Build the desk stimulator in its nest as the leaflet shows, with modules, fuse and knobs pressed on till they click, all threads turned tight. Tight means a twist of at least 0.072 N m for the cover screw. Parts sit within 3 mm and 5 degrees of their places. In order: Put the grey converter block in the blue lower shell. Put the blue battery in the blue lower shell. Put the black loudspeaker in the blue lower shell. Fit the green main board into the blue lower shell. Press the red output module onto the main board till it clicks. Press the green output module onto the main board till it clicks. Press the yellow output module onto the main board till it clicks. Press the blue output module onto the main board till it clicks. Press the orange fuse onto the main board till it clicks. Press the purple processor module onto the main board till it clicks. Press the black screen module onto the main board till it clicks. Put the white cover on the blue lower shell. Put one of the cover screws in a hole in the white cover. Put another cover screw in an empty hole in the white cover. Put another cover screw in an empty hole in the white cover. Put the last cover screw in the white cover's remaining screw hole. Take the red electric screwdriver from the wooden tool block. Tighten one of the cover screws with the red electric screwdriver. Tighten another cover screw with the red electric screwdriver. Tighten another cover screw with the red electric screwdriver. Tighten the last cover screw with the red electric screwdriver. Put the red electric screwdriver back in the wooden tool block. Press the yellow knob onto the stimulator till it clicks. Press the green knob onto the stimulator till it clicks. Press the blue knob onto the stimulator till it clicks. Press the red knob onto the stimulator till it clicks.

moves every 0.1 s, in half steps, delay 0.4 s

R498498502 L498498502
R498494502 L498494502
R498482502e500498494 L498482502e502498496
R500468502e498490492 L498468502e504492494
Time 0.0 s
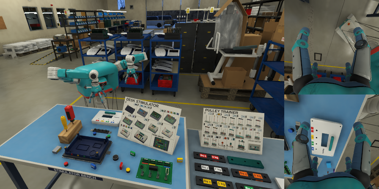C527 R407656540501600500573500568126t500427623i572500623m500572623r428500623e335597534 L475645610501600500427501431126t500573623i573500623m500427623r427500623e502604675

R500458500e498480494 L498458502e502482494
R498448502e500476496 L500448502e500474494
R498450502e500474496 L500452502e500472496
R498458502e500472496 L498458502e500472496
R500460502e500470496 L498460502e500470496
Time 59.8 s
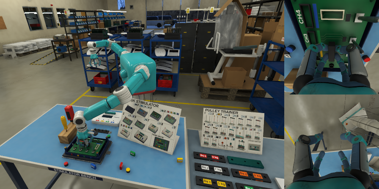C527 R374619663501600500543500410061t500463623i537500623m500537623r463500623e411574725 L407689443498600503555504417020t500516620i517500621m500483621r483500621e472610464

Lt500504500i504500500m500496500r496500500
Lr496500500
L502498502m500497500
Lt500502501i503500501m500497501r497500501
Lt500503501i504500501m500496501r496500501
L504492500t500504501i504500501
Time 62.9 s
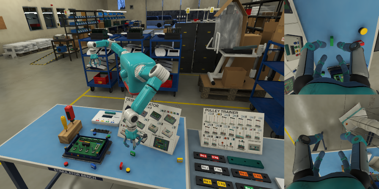C527 R374619663501600500543500410061t500463623i537500623m500537623r463500623e411574725 L486681431500600500528500404041t500527623i527500623m500473623r473500623e526579465

L502518500
L502512504500502498500r489500505
Lr487500506
Lr485500507
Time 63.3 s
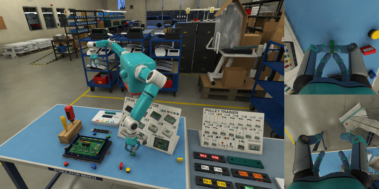C527 R374619663501600500543500410061t500463623i537500623m500537623r463500623e411574725 L485693431500600501527501404015t500517619i512500618m500488617r487500617e522586462

Li501500500r483500508
Lr481500508
Lr479500508
Lr478500508
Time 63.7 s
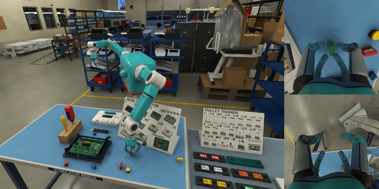C527 R374619663501600500543500410061t500463623i537500623m500537623r463500623e411574725 L485694431500600499527500404036t500525623i524500623m500476623r484500618e521587461

Lr481500506
Lr493500502
L502496500r508500498
Lr513500497
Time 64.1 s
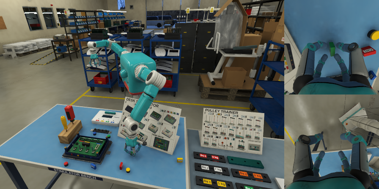C527 R374619663501600500543500410061t500463623i537500623m500537623r463500623e411574725 L485693430499600499527499404036t500525623i525500623m500475623r478500621e522586462

L500490500t500507500i507500500m500493500r506500496
L500480500
L502468500r498500499
L502462500
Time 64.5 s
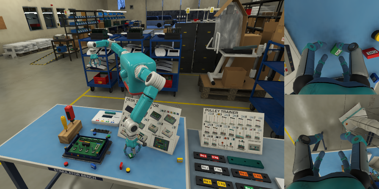C527 R374619663501600500543500410061t500463623i537500623m500537623r463500623e411574725 L485696431500600500527500404036t500525623i525500623m500475623r462500627e521588461

L502464500i501500500
L500476500
L500486500
hold
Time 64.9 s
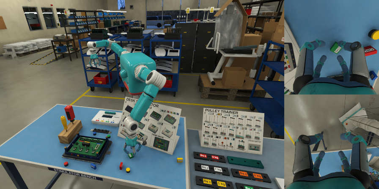C527 R374619663501600500543500410061t500463623i537500623m500537623r463500623e411574725 L485692431500600500527500404048t500531623i531500623m500470623r469500623e522585462

hold
hold
hold
L480488473500486500500t500495500i496500500m500504500r504500500
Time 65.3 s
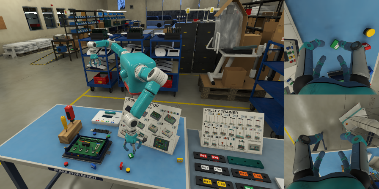C527 R374619663501600500543500410061t500463623i537500623m500537623r463500623e411574725 L485687431501600500527500404050t500532623i532500623m500468623r468500623e524582463

L458478441500472500500t500494500i495500500r505500500
L445470422500462500500t500494500i495500500m500504500r505500500
L441468416500456500500t500499500i499500500m500501500r502500500e445536481
L450472429500464500500t500492497i489500496m500511497r511500496
L463478450500476500500t500499500i498500500m500503500r502500500
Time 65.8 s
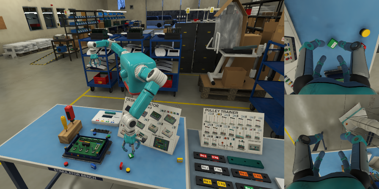C527 R375619663501600500543500410061t500463623i537500623m500537623r463500623e411574725 L482685427500600500533500406046t500529623i530500623m500470623r470500623e523583463

L482488473500488500500t500494498i492500498m500507498r508500498
L493494488t500503501i503500501m500498501r497500501
Li502500501m500498501r497500501
hold
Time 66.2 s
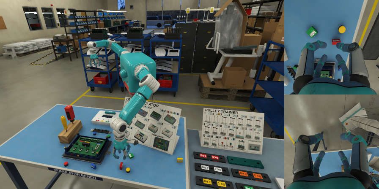C527 R374619663501600500543500410061t500463623i537500623m500537623r463500623e411573725 L471680411501600501558500418034t500523622i523500622m500476622r477500622e512591459

Li502500501m500498501
hold
L502500500
L504520502
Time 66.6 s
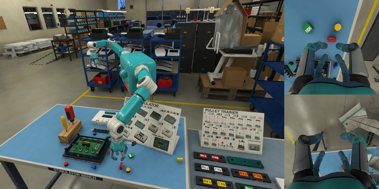C527 R374619663501600500543500410061t500463623i537500623m500537623r463500623e411574725 L469679408500600501561500420035t500524623i524500623m500476622r476500623e509593458

L506544502498500502500
L504558500
L504558498
L502546500
L502532502
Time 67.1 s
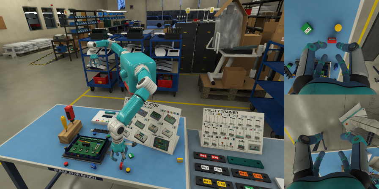C527 R374619663501600500543500410061t500463623i537500623m500537623r463500623e410574725 L469682408500600501560500420036t500525623i525500623m500475623r475500623e508594458

L502516502
L500506500
hold
hold
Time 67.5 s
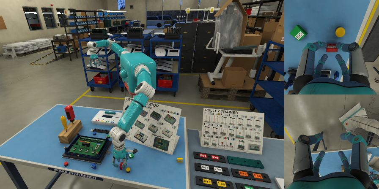C527 R374619663501600500543500410061t500463623i537500623m500537623r463500623e410574725 L470694408500600500560500420036t500525623i525500623m500475623r475500623e506601458

hold
L500498500t500492500i492500500m500508500r508500500
L500500500t500488500i488500500m500512500r512500500
L498500500t500489500i488500500m500512500r512500500
Lt500491496i486500494m500514494r514500494
Lt500481487i472500480m500528480r528500480
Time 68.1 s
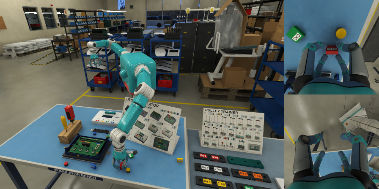C527 R374619663501600500543500410061t500463623i537500623m500537623r463500623e411574725 L470696408500600500560500420036t500525623i525500623m500475623r475500623e505603457

Lt500472477i461500464m500539464r539500464
L502498500t500472477i462500463m500538464r538500464
Lt500472478i461500462m500539463r539500463
Li461500461m500539462r539500462
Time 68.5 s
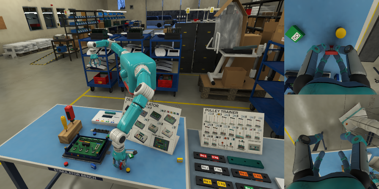C527 R374619663501600500543500410061t500463623i537500623m500537623r463500623e411574725 L469696408500600500561500420017t500515623i515500624m500484624r484500624e504603457

L500492502m500539461
L487466509500502500500
L471436520500510500500
L448416535500532500500
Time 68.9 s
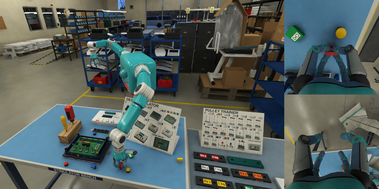C527 R374619663501600500543500410061t500463623i537500623m500537623r463500623e411574725 L469696408500600500560500420013t500512621i514500622m500486622r486500622e504603457

L427410550500556500500
L412416559500568500500
L404430564500574498500
L397450570500576498500
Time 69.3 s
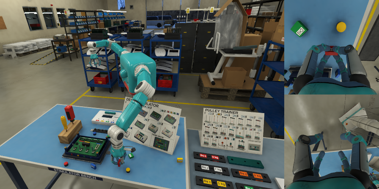C527 R374619663501600500543500410061t500463623i537500623m500537623r463500623e410574725 L466689410500600500558500418013t500512621i514500622m500486622r486500622e506598458

L391468573500574500500
L389486575502574500500e428512502
L389500575502574500500e417514507
L389514575500574502500e411526511
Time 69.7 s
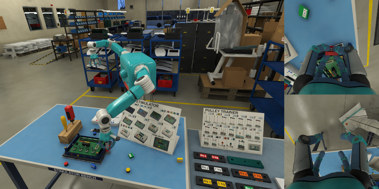C527 R374619663501600500543500410061t500463623i537500623m500537623r463500623e410574725 L448672422500600499513499401013t500512621i514500622m500486622r486500622e504591458

L393524574500574502500
L402534568500566500500
L414540559500554500500
L435540546500534502500
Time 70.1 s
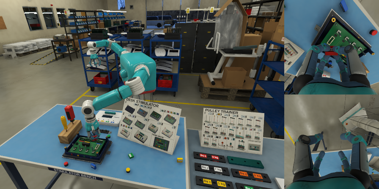C527 R374619663501600500543500410061t500463623i537500623m500537623r463500623e411574725 L424669439500600500458501409013t500512621i514500622m500486622r486500622e489594459

L456536529500514502500
L481528515
L498518506
L502508500
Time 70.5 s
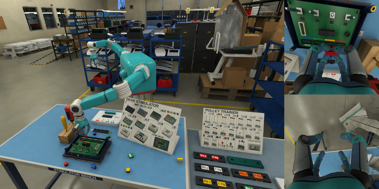C527 R374619663501600500543500410061t500463623i537500623m500537623r463500623e411573725 L402676453501600501420501440013t500512621i514500622m500486622r486500622e470602464

L502504500
L502500500
hold
hold
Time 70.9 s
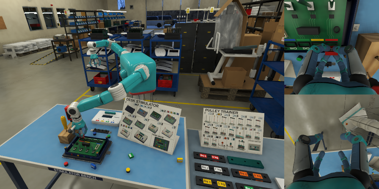C527 R374619663501600500543500410061t500463623i537500623m500537623r463500623e411573725 L396683457500600501416501445013t500512621i514500622m500486622r486500622e463607467

L502498500
L500500498504502496500
L500502496
L500504498t500473479i460500460
L502504500
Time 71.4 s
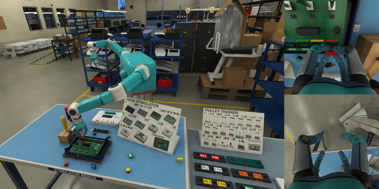C527 R374619663501600500543500410061t500463623i537500623m500537623r463500623e411573725 L396684457500600501416501445013t500512621i514500622m500486622r486500622e463607467

L502506504
L502506504
L500510500
L500512500
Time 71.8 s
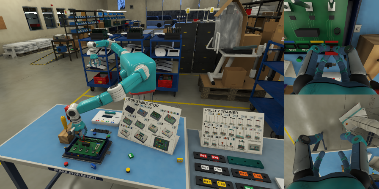C527 R374619663501600500543500410061t500463623i537500623m500537623r463500623e410573725 L396685457502600503416503446013t500512621i514500622m500486622r486500622e462608468

L502514500
L502518500
L502520500
L502524500
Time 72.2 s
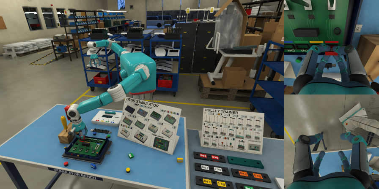C527 R374619663501600500543500410061t500463623i537500623m500537623r463500623e410573725 L396686457502600503416503446013t500512621i514500622m500486622r486500622e462609469

L502522500
L502526500t500472477i461500461
L500500498
hold
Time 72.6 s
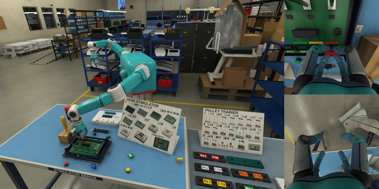C527 R375619663501600500543500410061t500463623i537500623m500537623r463500623e411573725 L396687457501600502416503446013t500512621i514500622m500486622r486500622e461610469

hold
hold
hold
hold
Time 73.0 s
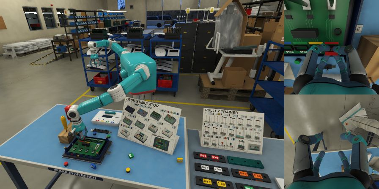C527 R375619663500600500543500410061t500463623i537500623m500537623r463500623e411574725 L396687457502600502416503446013t500512621i514500622m500486622r486500622e461610469

L500498500500500500500
hold
hold
hold
hold
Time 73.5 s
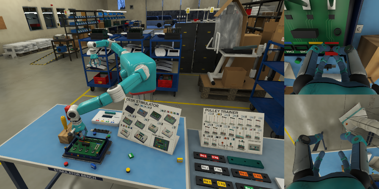C527 R374619663501600500543500410061t500463623i537500623m500537623r463500623e411573725 L396687457502600503416503446013t500512621i514500622m500486622r486500622e461610469

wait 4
Lt500485490i476500484m500524484r524500484
Lt500501500i499500500m500501500r501500500
Lt500501500i501500500m500499500r499500500
Lt500502500i503500500m500497500r497500500
Lt500503500i503500500m500497500r497500500
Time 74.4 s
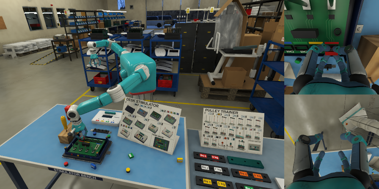C527 R374619663501600500543500410061t500463623i537500623m500537623r463500623e411573725 L396687457503600503416504446013t500512621i514500622m500486622r486500622e461610469

Lt500505500i506500500m500494500r495500500
L502498500t500507501i507500500m500493500r493500500
Lt500506501
Li503500501m500497501r497500501
Lt500501501
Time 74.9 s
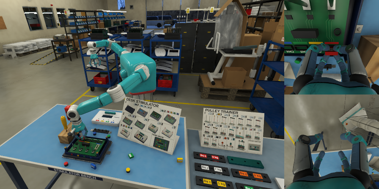C527 R374619663501600500543500410061t500463623i537500623m500537623r463500623e411573725 L395687457502600503416503446020t500516621i517500622m500483622r483500622e461610469

L506482498
L514452495
L541438487500508500500
L580446471500522502500
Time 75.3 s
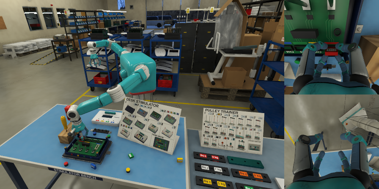C527 R374619663501600500543500410061t500463623i537500623m500537623r463500623e410573725 L396687457502600503416503446033t500523622i523500622m500477623r477500622e461610469

L607466459500532502500
L617486453500536502500
L619502453500540502500
L619514453500540502500
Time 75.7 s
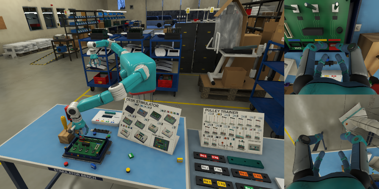C527 R374620663501600500543500410061t500463623i537500623m500537623r463500623e410573725 L399680455502600502415503448033t500523623i523500623m500476623r477500623e466605466

L617520455500540502500
L617526455500540500500
L617532455500540500500
L615534455498540502500
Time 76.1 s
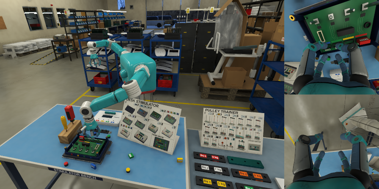C527 R374619663501600500543500410061t500463623i537500623m500537623r463500623e410573725 L424676446501600501404501473033t500523623i523500623m500476623r477500623e489597459

L611534457498538502500
L603532460498532500500
L584530465500524500500
L560526476500512500500
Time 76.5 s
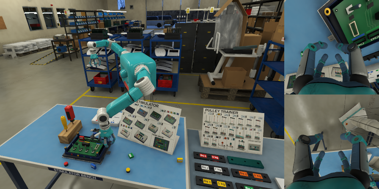C527 R374619663501600500543500410061t500463623i537500623m500537623r463500623e410573725 L449682435501600501400501503033t500523623i523500623m500476623r477500623e507593458

L537520486
L516512495
hold
L500500500
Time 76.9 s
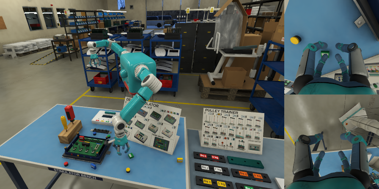C527 R374619663501600500543500410061t500463623i537500623m500537623r463500623e410573725 L471689427500600500404500526033t500523623i523500623m500476623r477500623e516591459

L500498500
hold
hold
L502498500t500509500i508500500m500492500r492500500
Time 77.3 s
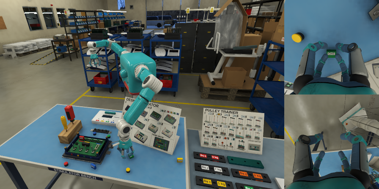C527 R374619663501600500543500410061t500463623i537500623m500537623r463500623e410573725 L475693425500600500404500528033t500523623i523500623m500476623r477500623e517592459

L506500500t500515500i515500500m500486500r485500500
L506502500
L504504502
L502506502
L502506500
L500506500
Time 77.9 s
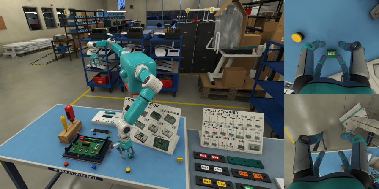C527 R374619663501600500543500410061t500463623i537500623m500537623r463500623e411573725 L476693425500600500404500528051t500533623i532500624m500468624r468500623e517592459

L500506500
L502506500
L502506500
L500508500
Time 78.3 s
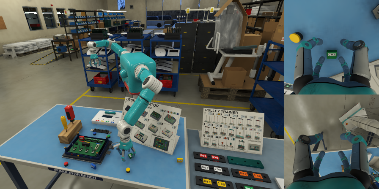C527 R374619663501600500543500410061t500463623i537500623m500537623r463500623e411573725 L476695425500600500404500528062t500538623i538500623m500463624r462500623e516593459

L500508500
L502506500
L502506500
L502506502
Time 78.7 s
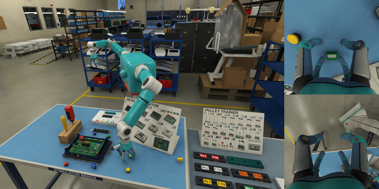C527 R374619663501600500543500410061t500463623i537500623m500537623r463500623e411573725 L476697425500600500404500528062t500538623i538500623m500463624r462500623e516594459

L500508502
L500508500
L500498500
hold
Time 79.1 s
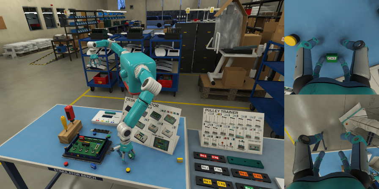C527 R374619663501600500543500410061t500463623i537500623m500537623r463500623e411573725 L476699425500600500404500528062t500538623i538500623m500463624r462500623e515595459

hold
hold
hold
L502498500
